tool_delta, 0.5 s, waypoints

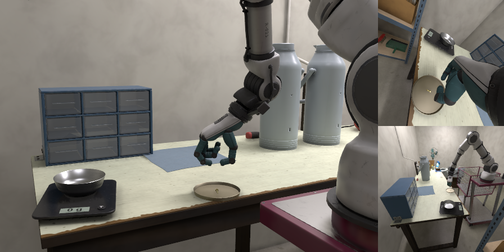R 67 258 869, 0 100 0, -100 0 0, 9, tips 17 28 106, 18 62 107, 6 43 74, -10 40 66. Camera 326, 0 17 98, 100 0 0

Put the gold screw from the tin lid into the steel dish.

R498497510500500500499t500502499i500501500m500500500r499500501
